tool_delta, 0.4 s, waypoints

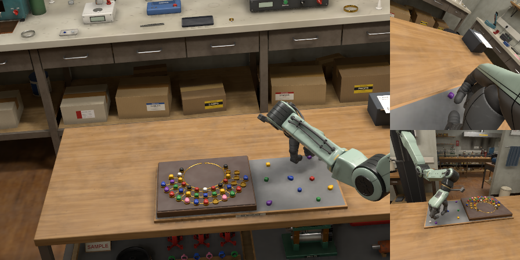R 270 1180 1557, 0 100 0, 79 0 61, 7, tips 22 37 128, 24 75 131, 8 52 89, -14 48 79. Camera 1216, -4 56 83, 100 7 0

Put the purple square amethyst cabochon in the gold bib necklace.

R510538509499501510499t500501500i500501500m500500501r500500501
